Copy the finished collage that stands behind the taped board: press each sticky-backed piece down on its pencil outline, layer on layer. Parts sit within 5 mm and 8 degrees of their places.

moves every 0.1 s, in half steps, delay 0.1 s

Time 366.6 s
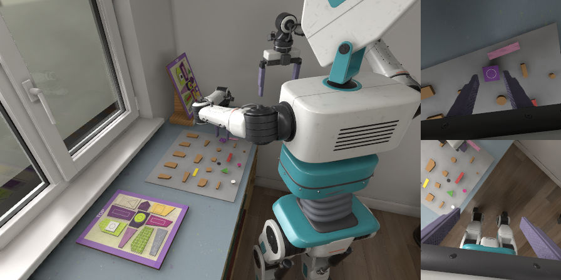C536 R563614483500600500598500520128e638559487 L509700527500600500587500451052e488617457

L500524500
L500522500
L500520500
L500512500
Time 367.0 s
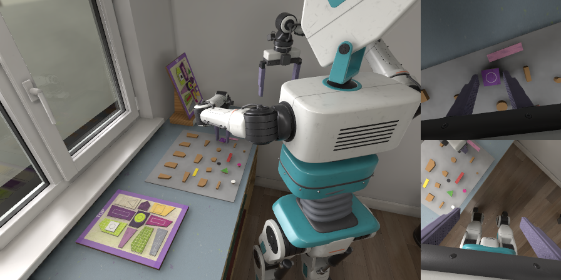C536 R563614483500600500598500520128e638559487 L509705527501600500587499451052e490620457

L500506500
hold
L500502500500500500479
hold
hold
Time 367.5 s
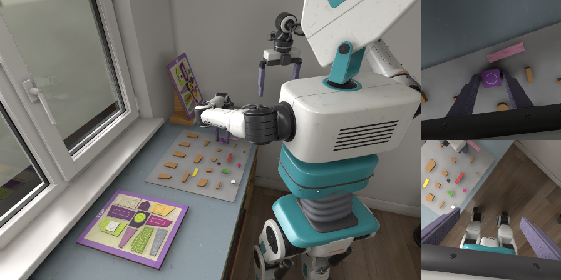C536 R563614483500600500598500520128e638559487 L509707527501600500587500451052e490621457

hold
hold
hold
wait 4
L500478500500500500506
